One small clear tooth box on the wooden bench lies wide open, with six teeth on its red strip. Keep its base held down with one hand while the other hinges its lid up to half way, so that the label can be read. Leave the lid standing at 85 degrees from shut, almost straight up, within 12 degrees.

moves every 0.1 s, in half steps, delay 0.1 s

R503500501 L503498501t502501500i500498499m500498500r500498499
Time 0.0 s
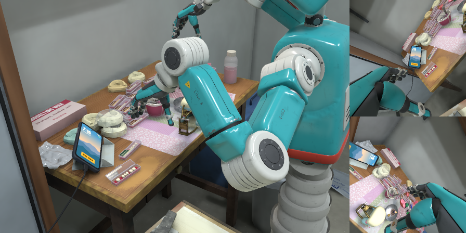C529 R503566470500600500417500556063t510492581i514569582m503570583r492570580l481569568e553543498 L485585402500600500583500444063t510508581i514431582m503430583r492430580l481431568e527585364

Lt500508497i502487493m500486496r499487495l497494496
Lt501512494i502488494m500480492r497480489l496492494
R504498500 Lt500511495i502486492m500481492r497481488l495493494
Lt501507496i502487489m500487493r498488491l496494494
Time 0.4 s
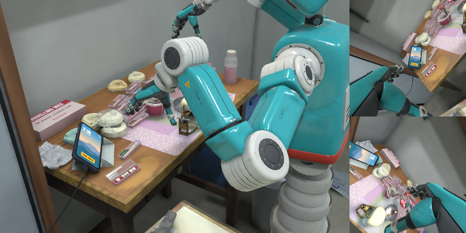C529 R503566470500600500417500556063t510492581i514569582m503570583r492570580l481569568e553543498 L485585402500600500583500444063t511516578i516420577m503415578r490415574l479426564e527585364

Lm500491495l497494494
Lm500493495r500498498l498494494
hold
Ll499498497
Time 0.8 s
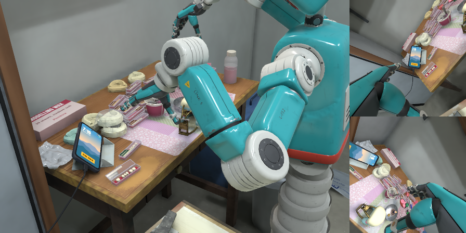C529 R503566469500600500417500556063t510492581i514569582m503570583r492570580l481569568e553543498 L485585402500600500583500444063t512520575i517410569m502403571r489407567l475420558e527585364

hold
hold
hold
hold
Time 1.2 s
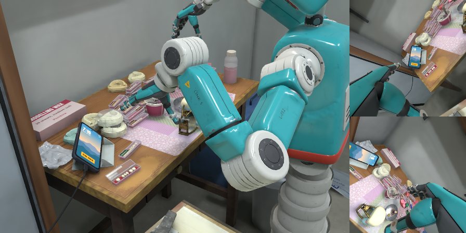C529 R503566469500600500417500556063t510492581i514569582m503570583r492570580l481569568e553543498 L485585402500600500583500444063t512521575i517410569m502402570r489406566l475420558e527585364

L504498500
L507498501
hold
hold
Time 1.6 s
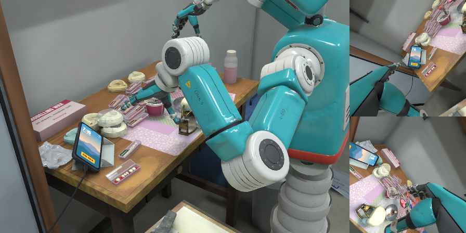C529 R503566469500600500417500556063t510492581i514569582m503570583r492570580l481569568e553543498 L485585402500600500583500444063t512521575i517409569m502402570r489406566l475419557e527585364

Rt502499500i500502499m500502500r500502499
Rt517491495i502513493m500514496r499513495l497506496
Rt524488491i502512494m500520492r497521489l496508494
Rt523490490i502513492m500520490r497520487l495507494
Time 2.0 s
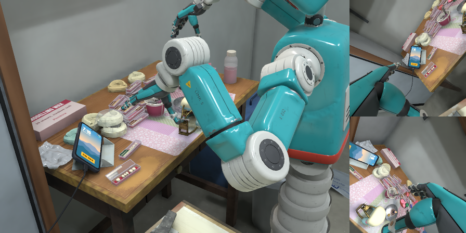C529 R503566469500600500417500556063t518488580i515576579m503577581r491577578l480571566e553543498 L485585402500600500583500444063t512521575i517409568m502402570r489406566l475419557e527585364

Rt520495491i502513490m500515492r498514488l496506494
Rt517499491i502512489m500509494l497506494
Rt516501492i501510491m500507496l498506494
Rt517501487m500506495
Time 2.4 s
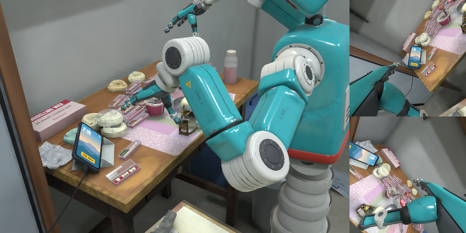C529 R503566469500600500417500556063t545483569i517591568m502596571r489595565l476578560e553543498 L485585402500600500583500444063t512521575i517409568m502402570r489406566l475419557e527585364

Rt516503487l499502497
Rt516503484
Rt513505486
Rt512506484
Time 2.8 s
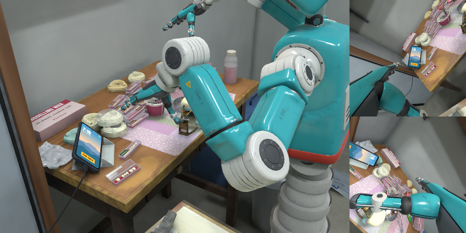C529 R503566469500600500417500556063t565488554i517595564m502601567r489596564l475580557e553543498 L485585402500600500583500444063t512521575i517409568m502402570r489406566l475419557e527585364

Rt511507480
Rt509509479
Rt507509480
hold
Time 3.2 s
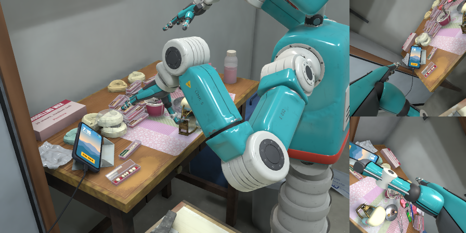C529 R503566469500600500417500556063t578497531i517595564m502601567r489596564l475581557e553543498 L485585402500600500583500444063t512521575i517409568m502402570r489406566l475419557e527585364

R507498501
hold
R505498502
hold
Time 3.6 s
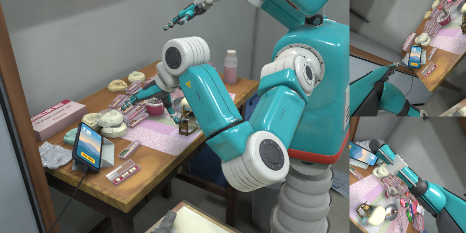C529 R504566470500600500417500556063t581503523i517595564m502601567r489596564l474581556e554542499 L485585402500600500583500444063t512521575i517409568m502402570r489406566l475419557e527585364

hold
R504514486501490502500 L493506508503490501500
R505528470503478505500 L484516517504478500500
R503542460504470507500 L477524526504468500500
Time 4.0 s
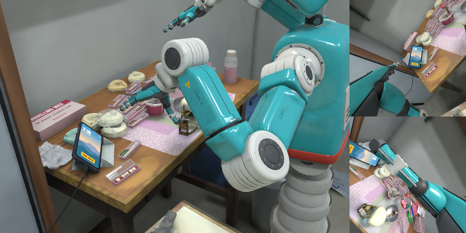C529 R504568468499600500415499552063t581503522i517595564m502601567r489596564l474581556e553543499 L484586403500600501586500448063t512521575i517409568m502402570r489406566l475419557e527585364

R503550455504464507500 L473530530506460499500
R503560451504458507500 L470536532508454498500
R503568451505454509500 L470542532509452500500
R503576451504450512500 L469546530509448500500
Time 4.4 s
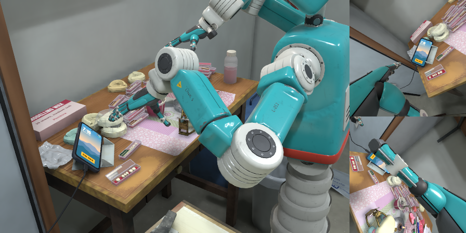C529 R503579458494600503404493527063t581503522i517595564m502601567r489596564l474581556e551548499 L477593409501600506597501476063t512521575i517409568m502402570r489406566l475419557e525582365

R502582453504448512500 L470550529509444500500
R502586458506446511500 L474554528511440499500
R501590463506444511500 L477556526511440499500
R502592470506444511500 L482556521511440499500
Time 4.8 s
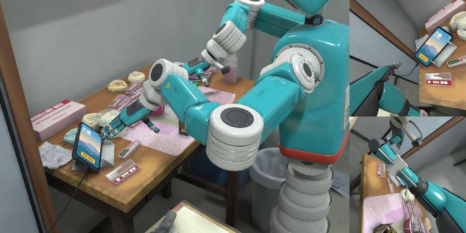C529 R503597449485599503402485488063t581503522i517595564m502602567r489596564l474581556e547557499 L471604415498599512599500516063t512521575i517409568m502402570r489406566l475419557e519575367

R501594477506446511500 L484556517511442499500
R500592484506450511500 L489556513512444501500e452468555
R500588491503454510500 L492554511510446502500e459480551
R500582496502462508500 L498550508509452500500e463484554
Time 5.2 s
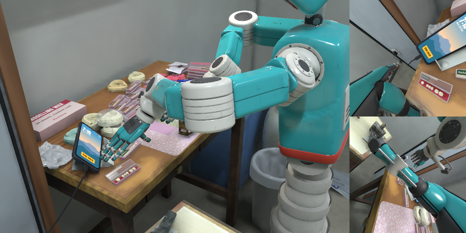C529 R502616444477597499415480452063t581503522i517595564m502602567r489596564l474581556e545570501 L467617419492598517584497554063t512521575i517409568m502402570r489406566l475419557e510565376

R499574498503472505500e506556499 L498544505508458498500e469486553
R500562500502484504500e510558497 L501538502506464499500e475490547
R501550502e512554496 L502530499504470500500e483494541
R501530502e507532496 L502516499503482501500
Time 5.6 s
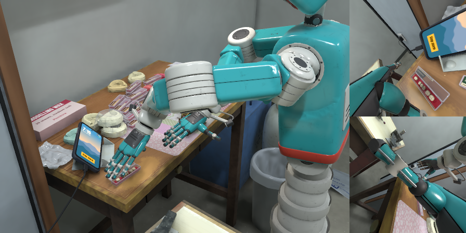C529 R501631443474597496425478437063t581502522i517595564m502602567r489596564l474581556e547582501 L466626420488597519565493576063t512521575i517409568m502402570r489406566l475419557e503563386

Re501512497 L503504501
hold
hold
hold
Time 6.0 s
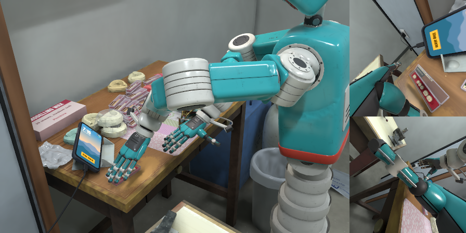C529 R501634443474597496425478437063t581502522i517595564m502602567r489596564l474581556e548586501 L466628420487597519561493579063t512521575i517409568m502402570r489406566l475419557e502562389

hold
hold
L503506496i500498498l500499499
L503516496502502499500
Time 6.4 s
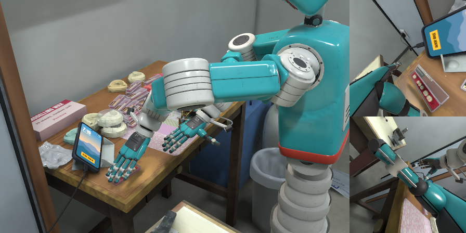C529 R501634443474597496425478437063t581502522i517595564m502602567r489596564l474581556e548586501 L466628420487597519561493579063t512521575i517409568m502402570r489406566l475419557e502562389

L502528499
L500534504i500499498l500499499e487506530
L499530507l500499499e485506535
L498518505e490500528
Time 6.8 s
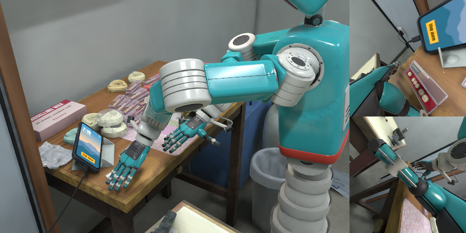C529 R501634443474597496425478437063t581502522i517595564m502602567r489596564l474581556e548586501 L465634420487597520562492578063t512521575i517407566m502402570r489406566l475418555e501564391

L501508502l499499499e493504517
hold
L504498500
hold
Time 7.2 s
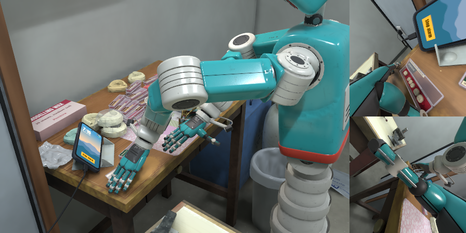C529 R501634443474597496425478437063t581502522i517595564m502602567r489596564l474581556e548586501 L465636421487597520562492578063t512521575i517408567m502402570r489406566l474417554e500564394

hold
Lt499498502i500501501
Lt499491505i499504504
Lt498489505i498503503
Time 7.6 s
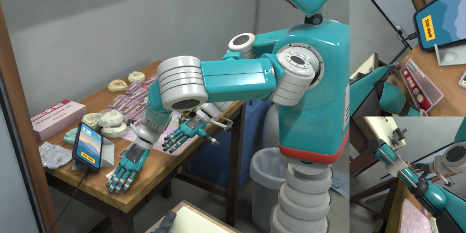C529 R501634443474597496425478437063t581502522i517595564m502602567r489596564l474581556e548586501 L465636421487597520562492578063t511517577i517409568m502402570r489406566l474417554e500564394

Lt499492503i498503503
Li499503503
hold
Lt502497501i500503502
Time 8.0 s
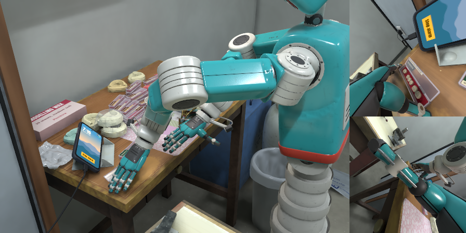C529 R501634443474597496425478437063t581502522i517595564m502602567r489596564l474581556e548586501 L465636421487597520562492578063t510510581i515412571m502402570r489406566l474417554e500564394

hold
hold
R500502500 L506498499498510501500
R495506498e499510494 L508498498498524501500t501499501
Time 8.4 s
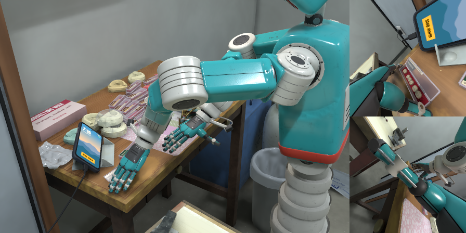C529 R501634443474597496425478437063t581502522i517595564m502602567r489596564l474581556e548586501 L465636421487597520562492578063t512509581i515413572m502402570r489406566l474417554e500564394

R491508496e499516489 L511498494498534501500t501500500
R490510494e498516488 L512498493500540500500
R488510495 L514498492500546500500
R487512493 L513498491500550500500t501498501
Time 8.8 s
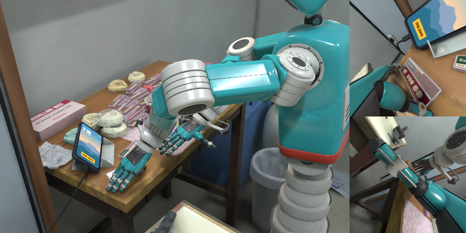C529 R498636443474597496425478438063t581502522i517595564m502602567r489596564l474581556e548589499 L467636420493597522580492559063t513511580i515414572m502402570r489406566l474417554e502564389

R486510494 L513498491500552500500t504499500
R487510493e497510481 L514498492500552500500t505499500i500502501
R487510493e499514480 L512498493501548502500t502500500i500502502
R489508492e497512481 L511498494501544502500t497499501
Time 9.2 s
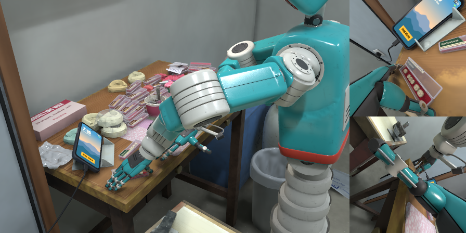C529 R495639441474597496425478437063t581502522i517595564m502602567r489596564l474581556e547590496 L469636418501597523596492526063t517511580i515415573m502402570r489406566l474417554e507565381

R490506494e498510483 L510498493500538500500t493498501
R492506493e499510485 L508498494500530500500
R495504496e500508487 L505496497500516500500
R498502496e499506489
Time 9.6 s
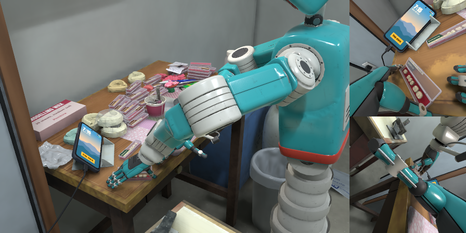C529 R492640440474597496425478437063t581502522i517595564m502602567r489596564l474581556e547593492 L471636417507597523600493501063t512511580i515414573m502402570r489406566l474417554e510566376

R499500498e498502492
hold
hold
hold
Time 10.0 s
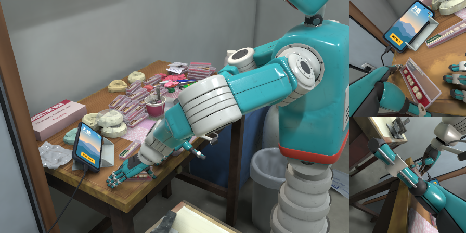C529 R492641439474597496425478437063t581502522i517595564m502602567r489596564l474581556e547594491 L471636417507597522600493501063t511511580i515414573m502402570r489406566l474417554e510566376

hold
L504498498
L505498497
hold
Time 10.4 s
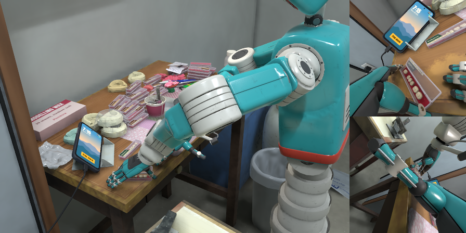C529 R492641439474597496425478437063t581502522i517595564m502602567r489596564l474581556e547594491 L471636417507597522600493501063t511511580i515414573m502402570r489406566l474417554e510566376

hold
hold
R497502495
R489504488e494504476
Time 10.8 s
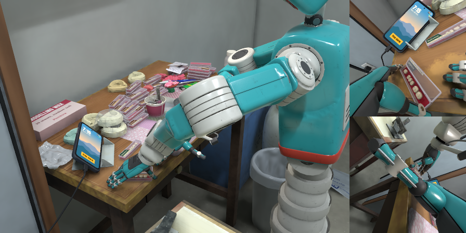C529 R491641439474597496425478438063t581502522i517595564m502602567r489596564l474581556e547594491 L471636417507597522600493501063t511511580i516414573m502402570r489406566l474417554e510566375

R485502485e494506472
R487500489e496504475
R494494492e498502483
R500490496e499502494
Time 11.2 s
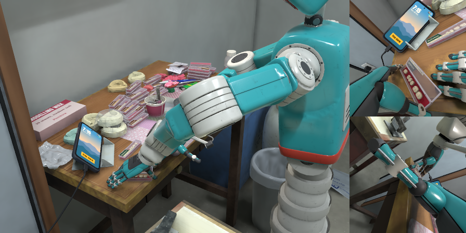C529 R488641437474597496425478438063t581502522i517595564m502602567r489596564l474581556e546595487 L471636417507597522600493501063t511511580i516414573m502402570r489406566l474417554e510566375

R505488497e499500498 Le493492508
R504486495e501500497
R503486494e501502493
R504490491e500504491 L504498498
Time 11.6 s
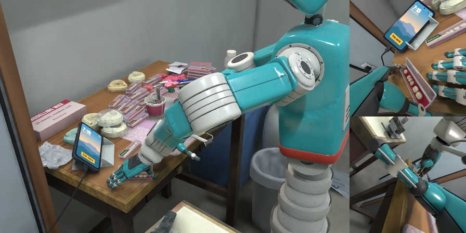C529 R488639435474597496425478438063t581502522i517595564m502602567r489596564l474581556e546595486 L471636417507597522600493501063t511511580i516414573m502402570r489406566l474417554e510565376

R504492491e500506491
R503494494e501506493
hold
R504498498
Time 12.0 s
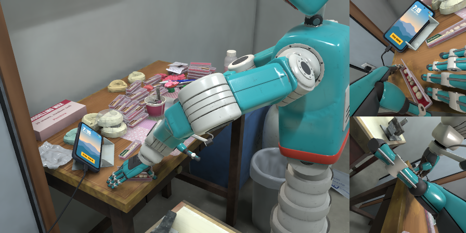C529 R488638434474597496425478437063t581502522i517595564m502602567r489596564l474581556e546597485 L471636417507597522600493501063t511511580i516414573m502402570r489406566l474417554e510565376

R504498498
R505498497
hold
R504498498
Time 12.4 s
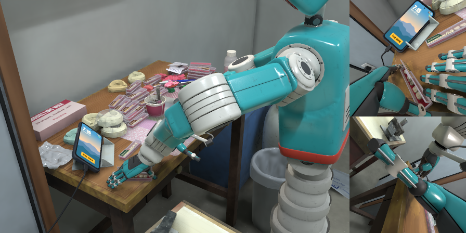C529 R488638433474597496425478437063t581502522i517595564m502602567r489596564l474581556e546597485 L471636417507597522600493501063t511511580i516414573m502402570r489406566l474417554e510565376

hold
hold
hold
hold
